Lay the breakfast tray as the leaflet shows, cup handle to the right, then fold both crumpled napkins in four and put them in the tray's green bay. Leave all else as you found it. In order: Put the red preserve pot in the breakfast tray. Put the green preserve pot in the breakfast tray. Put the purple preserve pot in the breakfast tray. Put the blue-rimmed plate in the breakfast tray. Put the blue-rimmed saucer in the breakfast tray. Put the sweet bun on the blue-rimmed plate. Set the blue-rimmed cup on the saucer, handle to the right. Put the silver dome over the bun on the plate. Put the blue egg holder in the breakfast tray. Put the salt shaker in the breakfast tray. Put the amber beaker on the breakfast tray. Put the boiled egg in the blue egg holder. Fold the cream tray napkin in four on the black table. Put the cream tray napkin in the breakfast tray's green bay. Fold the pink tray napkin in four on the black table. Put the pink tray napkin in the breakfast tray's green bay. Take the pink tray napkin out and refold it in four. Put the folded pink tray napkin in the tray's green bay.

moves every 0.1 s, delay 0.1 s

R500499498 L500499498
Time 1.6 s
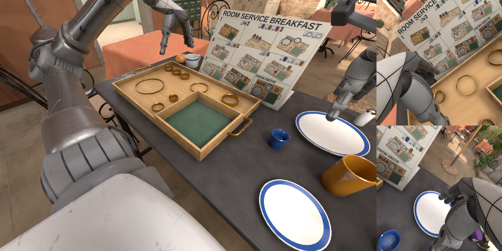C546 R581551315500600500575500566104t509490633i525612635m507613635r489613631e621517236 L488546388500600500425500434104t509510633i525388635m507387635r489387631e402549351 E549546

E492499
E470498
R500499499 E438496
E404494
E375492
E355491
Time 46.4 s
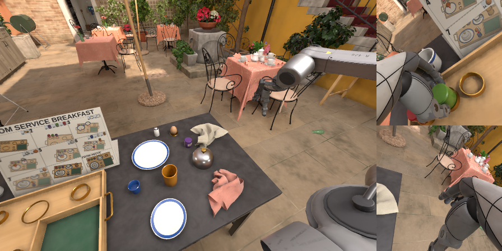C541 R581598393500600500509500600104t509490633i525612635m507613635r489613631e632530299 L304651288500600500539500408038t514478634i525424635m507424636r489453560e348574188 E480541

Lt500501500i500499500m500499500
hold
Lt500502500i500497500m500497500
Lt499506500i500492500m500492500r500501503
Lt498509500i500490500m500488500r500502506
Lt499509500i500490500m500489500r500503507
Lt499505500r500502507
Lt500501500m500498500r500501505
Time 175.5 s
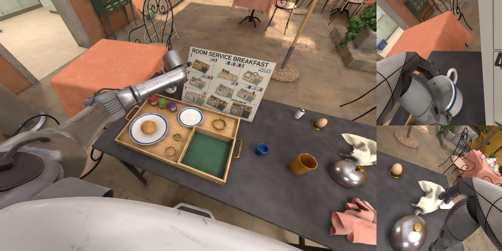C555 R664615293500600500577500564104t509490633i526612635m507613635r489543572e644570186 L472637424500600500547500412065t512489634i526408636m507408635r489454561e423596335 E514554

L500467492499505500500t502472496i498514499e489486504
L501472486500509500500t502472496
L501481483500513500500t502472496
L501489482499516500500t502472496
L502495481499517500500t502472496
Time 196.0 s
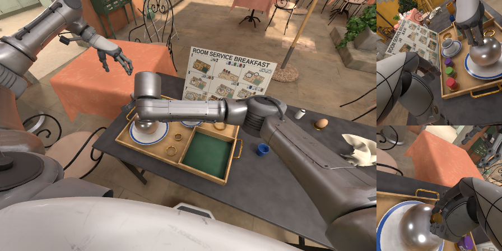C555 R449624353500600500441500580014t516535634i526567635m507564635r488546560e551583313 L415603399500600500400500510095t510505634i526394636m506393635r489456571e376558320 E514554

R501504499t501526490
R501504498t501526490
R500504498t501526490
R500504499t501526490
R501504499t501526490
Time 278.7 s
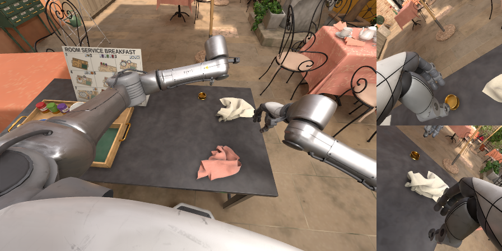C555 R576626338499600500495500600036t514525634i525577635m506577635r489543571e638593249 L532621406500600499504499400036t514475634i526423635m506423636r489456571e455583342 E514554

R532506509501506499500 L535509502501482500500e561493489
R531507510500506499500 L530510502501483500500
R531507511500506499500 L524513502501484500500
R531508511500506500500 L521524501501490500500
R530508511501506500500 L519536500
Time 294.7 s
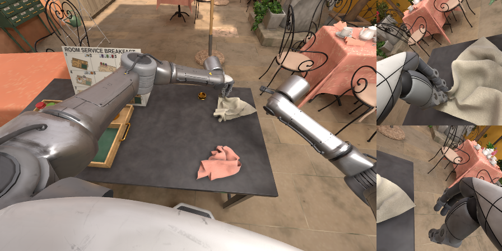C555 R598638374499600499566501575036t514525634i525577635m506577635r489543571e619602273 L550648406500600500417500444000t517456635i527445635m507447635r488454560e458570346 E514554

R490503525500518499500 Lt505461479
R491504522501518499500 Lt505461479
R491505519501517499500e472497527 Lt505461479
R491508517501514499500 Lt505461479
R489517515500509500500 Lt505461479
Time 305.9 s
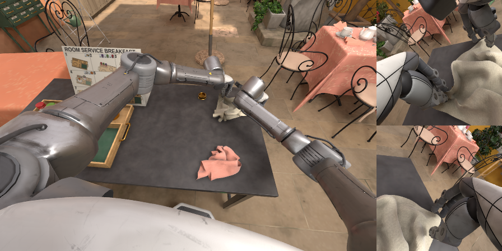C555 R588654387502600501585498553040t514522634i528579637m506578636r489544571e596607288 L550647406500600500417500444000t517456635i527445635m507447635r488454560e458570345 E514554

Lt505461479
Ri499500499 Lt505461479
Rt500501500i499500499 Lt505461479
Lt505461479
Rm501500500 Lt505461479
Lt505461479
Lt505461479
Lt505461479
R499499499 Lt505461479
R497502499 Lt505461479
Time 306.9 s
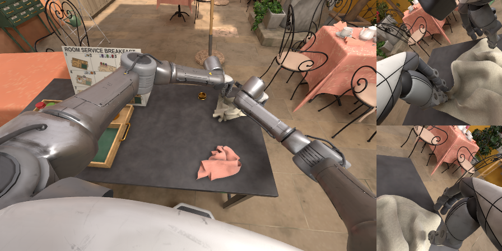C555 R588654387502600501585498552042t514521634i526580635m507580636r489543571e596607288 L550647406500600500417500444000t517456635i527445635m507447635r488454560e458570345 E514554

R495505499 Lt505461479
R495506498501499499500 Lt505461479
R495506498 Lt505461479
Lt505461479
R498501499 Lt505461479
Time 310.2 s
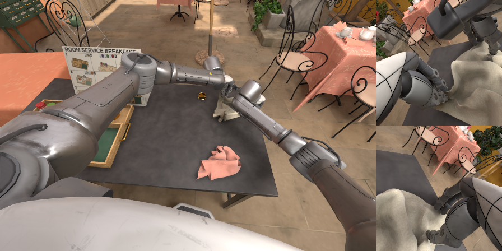C555 R586657387502600501585498553041t514522634i526580635m507579636r489543571e595609289 L550647407500600500417500444000t517456635i527445635m507447635r488454560e458570346 E514554

Ri500491500 Lt505461479
Rt501505500i500495500m500494500 Lt505461479
Rt501505500i500495500m500495500 Lt505461479
Rt501505500i500497500 Lt505461479
Rt501505500 Lt505461479
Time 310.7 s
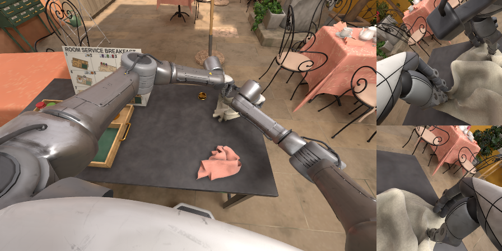C555 R586657387502600501585498553026t515528634i526570635m507570636r489543571e595609289 L550647407500600500417500444000t517456635i527445635m507447635r488454560e458570346 E514554

Rt500502500i500499500m500499500 Lt505461479
Rt501509498i499496499m500495498r500500499 Lt505461479
Rt501516496i499492498m499491497r500500497 Lt505461479
Rt501517495i499492498m499491497 Lt505461479
Rt500510498m500495499r500500497 Lt505461479
R500501498t499501500i500499500m500499500r500500497 Lt505461479
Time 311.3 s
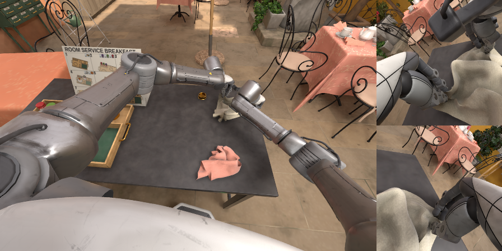C555 R586658387502600502585497553002t518543631i525562633m506561633r489543568e594609288 L550648406500600500417500444000t517456635i527445635m507447635r488454560e458570345 E514554

R500502498t498495502i500501501m500501501r500500497 Lt505461479
Rt498494502m500501501r500500497 Lt505461479
Rt498494502i501502501r500501497 Lt505461479
Ri501502501m500501501r500502499 Lt505461479
Rt499495502r500501501 Lt505461479
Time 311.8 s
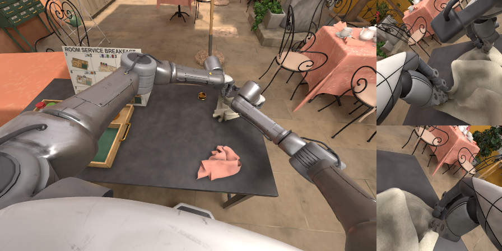C555 R586658387503600502585497553004t517541632i525562634m506561634r489544564e595609288 L550647406500600500417500444000t517456635i527445635m507447635r488454560e458570346 E514554

Rt499494502i500502501m500501501r500500503 Lt505461479
Rr500499503 Lt505461479
Rr500499503 Lt505461479
Lt505461479
Rr500500502 Lt505461479
Lt505461479
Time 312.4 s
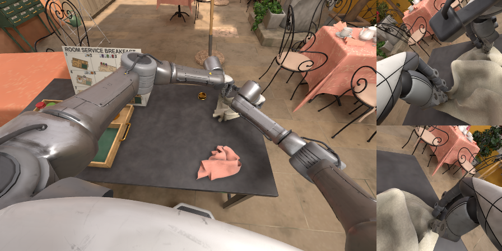C555 R586658387502600502585497553006t517540632i525563634m506562634r489544569e595609288 L550647406500600500417500444000t517456635i527445635m507447635r488454560e458570346 E514554

Lt505461479
Rr500500501 Lt505461479
Lt505461479
Lt505461479
Rt499494502 Lt505461479
Lt505461479
Lt505461479
Lt505461479
Lt505461479
Lt505461479
Lt505461479
Lt505461479
Lt505461479
Lt505461479
Lt505461479
Lt505461479
Lt505461479
Lt505461479
Lt505461479
Lt505461479
Lt505461479
Lt505461479
Rt499497501 Lt505461479
R499503498t500503499i500497499m500496499 Lt505461479
Rt500511496i499493498m500493497r500500497 Lt505461479
R499502498t501516494i499490497m500490496 Lt505461479
Rt501514495r500500497 Lt505461479
Rt500513495i499493498r500500497 Lt505461479
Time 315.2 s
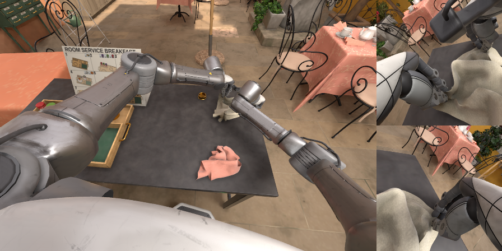C555 R586658387502600502585497553000t518544631i525559634m507557633r489544567e595609288 L550647406500600500417500444000t517456635i527445635m507447635r488454560e458570346 E514554

R500502498t501513495m499494498 Lt505461479
Rt501514495i498492498r500501497 Lt505461479
Rt501514495m499493497r500501497 Lt505461479
Rt501515494 Lt505461479
Rt501515494i499491497m500492497r500501498 Lt505461479
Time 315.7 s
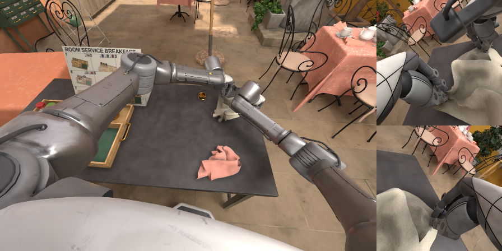C555 R586658387502600502585497553000t518545632i525558634m506556633r489545563e595609288 L550647406500600500417500444000t517456635i527445635m507447635r488454560e458570346 E514554

Rt501516494r500501498 Lt505461479
Rt501516494 Lt505461479
Rt501516494i498491497m499492496r500501499 Lt505461479
Rt501517494 Lt505461479
R500502499t501517493 Lt505461479
R500500498t501517493i498490496 L499496498t505461479
R500496498499498500500t501517493m499491495 L498493498500499500500t505461479
R500490498499496501500t501517493 L497488497500498500500t505461479
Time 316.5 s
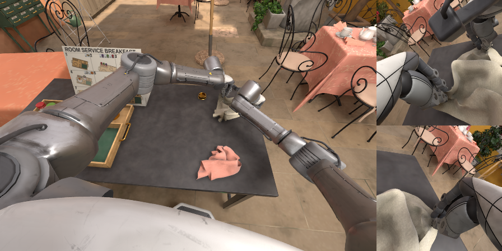C555 R586657387502600502584497553000t518545633i526557635m507556634r489547560e595609288 L550647406500600500417500444000t517456635i527445635m507447635r488454560e457569346 E514554

R500483499499495501500t501517493 L496484496500498500500t505461479
R500478499499494501500t501517493 L494480494500497500500t505461479
R499475499499493501500t501517493 L492479493500495500500t505461479
R500474498499492501500t501517493 L491479491500493500500t505461479
R500474497499491501500t501517493 L490479491500491500500t505461479
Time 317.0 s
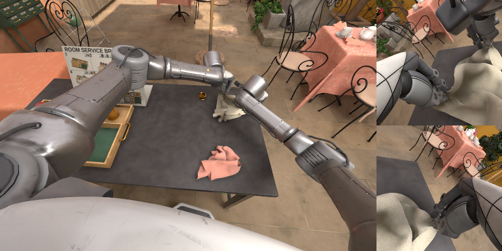C555 R586647386501600500577500563000t518545633i526557635m506555634r489547560e600606288 L547637404500600500422500438000t517456635i527445635m507447635r488454560e450564347 E514554

R500475497499488500500t501517493 L490479491500490500500t505461478
R501475496500485500500t501517493e519487497 L490479490500490500500t505461478
R501475496500484500500t501517493 L490479490500491500500t505461478
R501474495500485500500t501517493 L490479491499491500500t505461479e492488502
R500474496500486501500t501517493 L490479491499491500500t505461479
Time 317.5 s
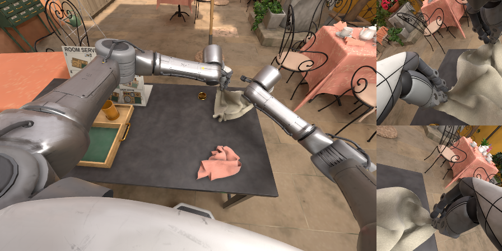C555 R586634385501600500560500580000t518545632i526557635m506555634r489547560e609600285 L542627400500600500434501425000t517456635i527445635m507447635r488454560e442560349 E514554

R501474496500486501500t501517493 L489479491500491500500t505461479
R501474496500486500500t501517493 L490479490500491501500t505461479
R501473495500486500500t501517493 L490479491500491501500t505461479
R501473495500486500500t501517493 L491479491499491500500t505461479
R501473496500486501500t501517493 L490480491499491500500t505461479
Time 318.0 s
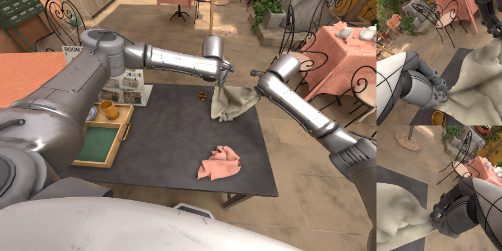C555 R587621383501600500538500593000t518546632i526557635m506555634r489547560e617594283 L537616396500600500447501415000t517456635i527445635m507447635r488454560e437554349 E514554

R500474496499486501500t501517493 L490479490500491500500t505461479
R501474496499486500500t501517493e512482499 L490479490500491501500t505461479e497486500
R500474495500486500500t501517493e512481499 L490479491500491501500t505461479
R500473495500486500500t501517493 L491480491500492501500t505461479
R501476496500488501500t501517493 L491482492500493500500t505461479
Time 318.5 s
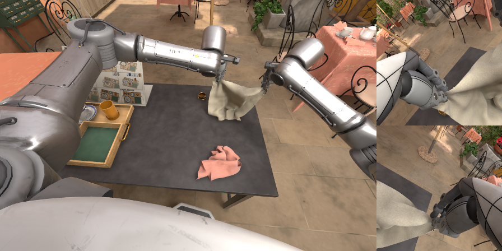C555 R588608381501600500513500599000t518546632i526557635m506555634r489547560e624585281 L532606391500600501461501408000t517456634i527445635m507447635r488454560e433548349 E514554

R500480497500490501500t501517493 L492484493499493500500t505461479
R500485497500492500500t501516493 L494488494499495500500t505461479
R500489498500494500500t501516493 L496491496500497501500t505461479
Rt501516493i497490496 L497495498500498501500t505461479
Rt501516493 Lt505461479
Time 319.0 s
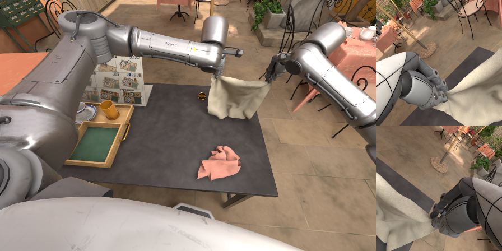C555 R588602381501600500501500600000t518546633i526557635m506555634r489547560e626581281 L530601389500600500468500405000t517456634i527445635m507447635r488454560e432545349 E514554

Rt501517493 Lt505461479
Rt501517493 Lt505461479
Rt501517493m500491496 Lt505461479
Rt501517493 Lt505461479
Rt501517493 L500499499t505461479
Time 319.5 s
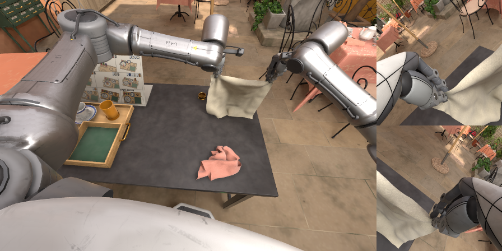C555 R588602381501600500501500600000t518546633i526557635m507555634r489547560e626581281 L529601389500600500469500405000t517456634i527445635m507447635r488454560e432545349 E514554

Rt501517492i497490496 L501500499t505461479
Rt501517492 Lt505461479
Rt501517492 Lt505461479
Rt501518493i497490496 Lt505461479
Rt501518493 Lt505461479
R499497499t501518493 L499497499t505461479
R499492499t502518492m498490495e498493502 L499492499t505461479e501493500
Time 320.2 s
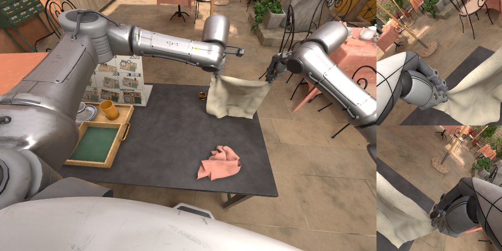C555 R588602381501600500501500600000t518546633i526557635m508555634r489547560e626581281 L530601389500600500469500405000t517456634i527445635m507447635r488454560e433545349 E514554

R499484499t502518492i497489496e498485502 L499484499t505461479e501485500
R499477498t502518492e498478502 L499477499t505461479e502479500
R499472498t502518492e499475503 L499472498t505461479e502476500
R499472499t502519492e499476503 L499472499t505461479e502477500
R499475499t502519492e498478503 L499476499t505461479e502480500
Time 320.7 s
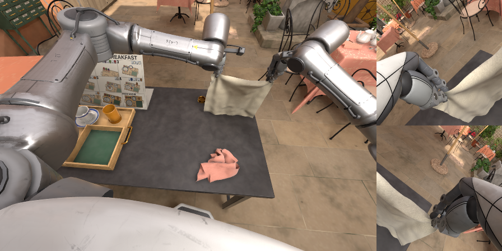C555 R588600381501600500501500600000t518545633i526556635m506554634r489547560e627581281 L530599389500600500469500405000t517456634i527445635m507447635r488454560e433545349 E514554

R499477499t502519492e498479503 L499478499t505461479e501480500
R499479499t502519492e498480502 L499479499t505461479e502481500
R499480499t502519492e498480502 L499480499t505461479e501482500
R499478499t502519492e498479502 L499479499t505461479e502481500
R499477499t502519492e498479503 L499478499t505461479e502481500
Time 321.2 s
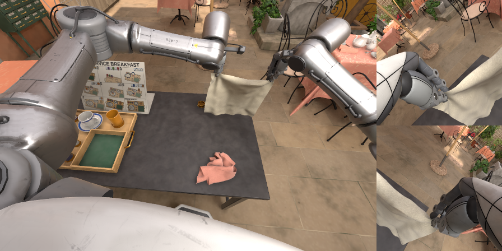C555 R588600381501600500501500600000t518545633i526556635m506554634r489547560e627581281 L530599389500600500469500405000t517456634i527445635m507447635r488454560e433545349 E514554

R499479499t502519492e498481502 L499479499t505461479e502482500
R499481499t502519492e498482502 L499481499t505461479e501483500
R499485499t502519492e497484501 L499485499t505461479e502485500
R499491499t502519492e497489501 L499491499t505461479e502491500
Rt502519492 Lt505461479
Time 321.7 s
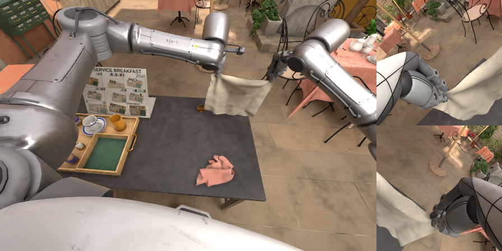C555 R588602381501600500501500600000t518545633i526556635m506554634r489547560e626581281 L530601389500600500469500405000t517456634i527445635m507447635r488454560e433545349 E514554

Rt502519492 Lt505461479
Rt502519492 Lt505461479
Rt502519492 Lt505461479
Rt502519492 L499498498t505461479
Rt502519492 Lt505461479
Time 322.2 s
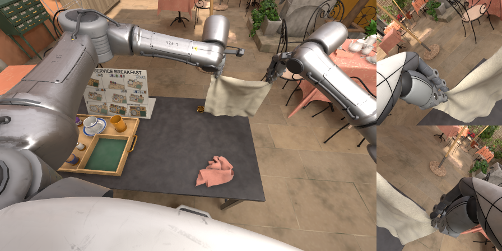C555 R588602381501600500501500600000t518545633i526556635m506554634r489547560e626581281 L530601389500600500469500405000t517456634i527445635m507447635r488454560e433545349 E514554

Rt502519492 Lt505461479
Rt502519492 Lt505461479
Rt502519492 Lt505461479
Rt502519492 Lt505461479
Rt502519492 Lt505461479
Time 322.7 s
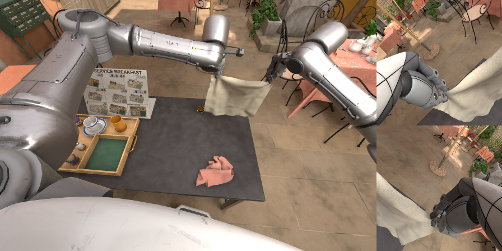C555 R588602381501600500501500600000t518545633i526556635m506554634r489547560e626581281 L530601389500600500469500405000t517456634i527445635m507447635r488454560e433545349 E514554

Rt502519492 Lt505461479
Rt502519492 Lt505461479
R497499499t502519492 L497499499t505461479
R494499499t502519492 L494499500t505461479
R490499500t502519492 L490500501t505461479
R485499501500501500500t502519492 L485500501t505461479
R480499503t502519492 L479500502500499500500t505461479
R475499503500502500500t502519492 L475500503t505461479
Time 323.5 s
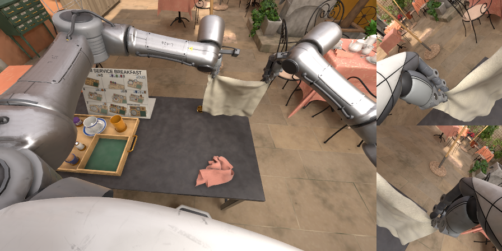C555 R582602382500600500502500600000t518545633i526556635m506554634r489547560e623582283 L524601390500600500469500405000t517456634i527445635m507447635r488454560e428545348 E514554

R471499504t502519492 L470500504500499500500t505461479
R468500504500502500500t502519492 L467501504500498500500t505461479e473499495
R467501505500502500500t502519492 L466501504t505461479e472497493
R466500505501502500500t502519492 L465501505t505461479
R465501504501502500500t502519492e478502518 L466501505499499500500t505461479
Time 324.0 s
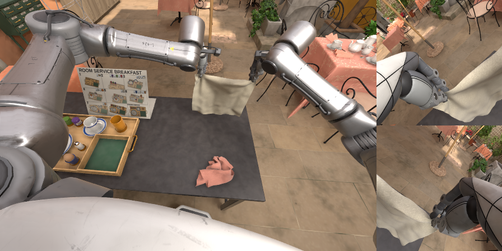C555 R565601385500600500506500600000t518545633i526556635m506554634r489547560e615583292 L507601393500600500471500404000t517456634i527445635m507447635r488454560e414543345 E514554

R466498505501502500500t502519492 L466499505500498500500t505461479
R466500504500502500500t502519492 L466501504500498500500t505461479
R467501504500502500500t502519492 L465502504t505461479
R467500505500502500500t502519492 L466501505500499500500t505461479
R467500505500502500500t502519492 L466501505500498500500t505461479
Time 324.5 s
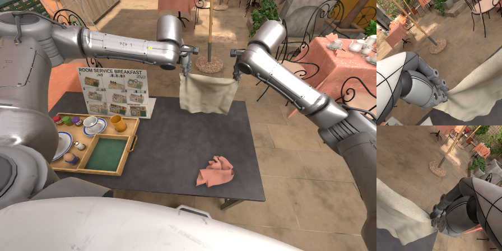C555 R548603388500600500509500600000t518545633i526556635m506554634r489547560e603584300 L489603396500600500474500403000t517456634i527445635m507447635r488454560e400544339 E514554

R467501504501502500500t502519492 L466501505t505461479
R467501504501502500500t502519492 L467501504t505461479
R467502505500502500500t502519492 L467502504500499500500t505461479e481497488
R468504505500503500500t502519492 L468503505500498500500t505461479e484497489
R469506506t502519492 L468506507500498500500t505461479e484500489
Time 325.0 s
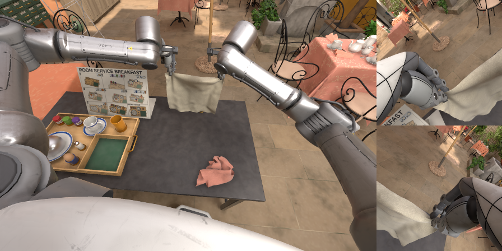C555 R533605391500600499513500599000t518545633i526556635m506554634r489547560e590584307 L474605399500600500476500403000t518456634i527445635m507447635r488454560e389543332 E514554

R470510507t502519492 L469510508t505461479e486504490
R472513509t502519492 L471512509t505461479e488503491
R475517509t502519492 L474517509t505461479
R478518509t502519492 L477519509t505461479
R482518509t502519492 L481519509t505461479
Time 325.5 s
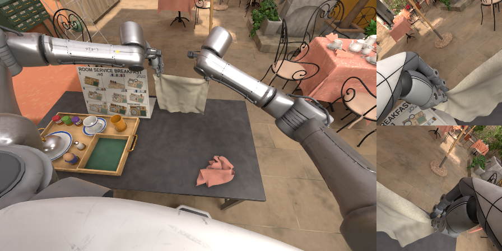C555 R519612396500600499514501599000t518545633i526556635m506554634r489547560e577584310 L459612405500600500477500403000t518455634i527445635m507447635r488454560e382544327 E514554

R485518508t502519492e482500502 L485517508t505461479
R488515506t502519492 L488514506t505461479
R491511504t502519492 L490511505t505461479
R494508502t502519492 L493509502t505461479
R497504501t502519492 L496504501t505461479
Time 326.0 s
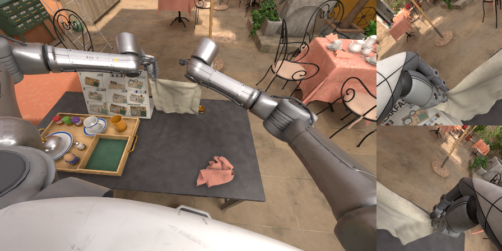C555 R512620400500600500514500599000t518545633i526556635m506554634r489547560e570586311 L453620409500600500477500403000t518455634i527445635m507447635r488454560e381548326 E514554

Rt502519492 Lt505461479
Rt502519492 L501499499t505461479
Rt502519492 Lt505461479
Rt502519492 Lt505461479
R500499498t502519492 Lt505461479
Rt502519492 Lt505461479
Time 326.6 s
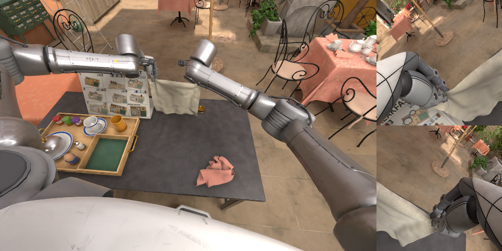C555 R512621400500600500514500599000t518545633i526556635m506554634r489547560e569586311 L452621409500600500477500403000t518455634i527445635m507447635r488454560e381548326 E514554

Rt502519492 L502498498t505461479
R501499498t502519492 Lt505461479
Rt502519492 Lt505461479
R502499498t502519492 Lt505461479
Rt502519492 Lt505461479
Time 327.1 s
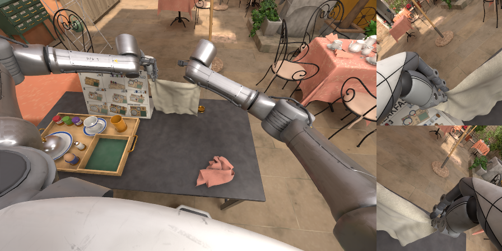C555 R512621400500600500514500599000t518545633i526556635m506554634r489547560e570586311 L452621409500600500477500403000t518455634i527445635m507447635r488454560e381548326 E514554

R501499498t502519492 Lt505461479
Rt502519492 Lt505461479
R500500497t502519492 L501500498t505461479
R501502496t502519492 L500502496t505461479
R501506493t502519492 L500506493t505461479
R501511489t502519492 L499511489t505461479
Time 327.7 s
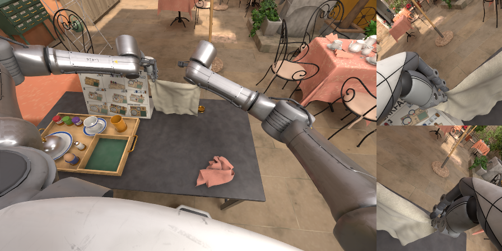C555 R512623399500600500514500599000t518545633i526556635m506554634r489547560e570587310 L452623407500600500477500403000t518455634i527445635m507447635r488454560e380549325 E514554

R500514484t502519492 L499514485t505461479
R500514480500501500500t502519492 L498514480t505461479
R499514478t502519492 L498513477t505461479
R499512476t502519492 L497512476t505461479
R498510475t502519492 L497510475t505461479
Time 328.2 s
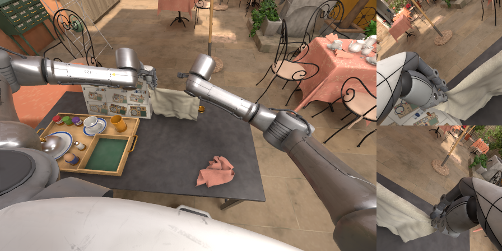C555 R511629390500600500515500599000t518545633i526556635m506554634r489547560e573596306 L451630399500600500477500403000t518455634i527445635m507447635r488454560e376553321 E514554

R498510475t502519492e507512492 L497509475t505461479
R497511475t502519492e506511493 L497510475t505461479
R497511476t502519492 L497512476t505461479
R498512476t502519492 L498512476t505461479e495505494
R498513477t502519492 L498513477t505461479e495504494
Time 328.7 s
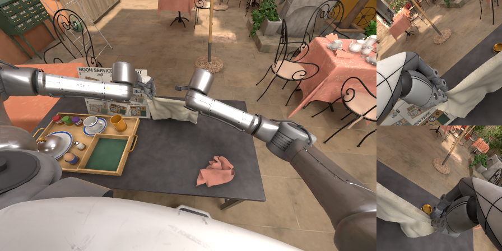C555 R509636377500600500515500599000t518545633i526556635m506554634r489547560e577602301 L449636386500600500477500403000t518455634i527445635m507447635r488454560e371555316 E514554

R498514477t502519492 L498513477t505461479
R498514478t502519492 L497515477t505461479
R498515478t502519492 L498515478t505461479
R498515479t502519492 L498515479t505461479
R497516478t502519492 L498515478t505461479
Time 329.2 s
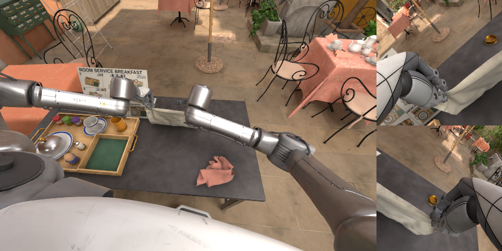C555 R508643367500600500515500599000t518545633i526556635m506554634r489547560e579610295 L448643376500600500477500403000t518455634i527445635m507447635r488454560e368559312 E514554

R498515478t502519492 L498516478t505461479
R498515478t502519492 L498516478t505461479
R498516478t502519492e503510490 L498515478t505461479
R497516478t502519492 L498515478t505461479
R498515479t502519492 L497515478t505461479e497510493
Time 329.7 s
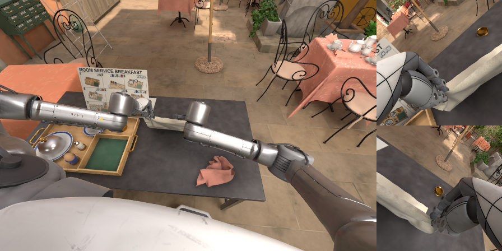C555 R506653356500600500515500599000t518545633i526556635m506554634r489547560e580616289 L446652364500600500477500403000t518455634i527445635m507447635r488454560e366564308 E514554

R498515479t502519492 L498516478t505461479e499510495
R498515478t502519492 L498516478t505461479e498508495
R498516478t502519492 L498515479t505461479e498510494
R498516478t502519492 L497515478t505461479
R498515479t502519492 L497515478t505461479
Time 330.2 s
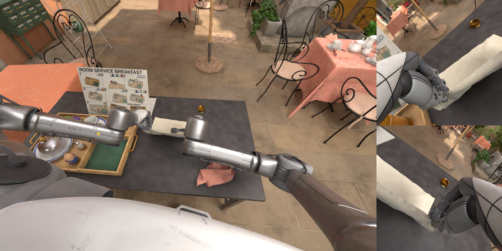C555 R505660346500600500515500599000t518545633i526556635m506554634r489547560e581622283 L445660355500600500477500403000t518455634i527445635m507447635r488454560e364569304 E514554

R498515478t502519492 L498515478t505461479
R498515479t502519492 L498516479t505461479
R498516478t502519492 L498516479t505461479
R498516478t502519492e502507489 L498516478t505461479
R498516478t502519492 L498515478t505461479
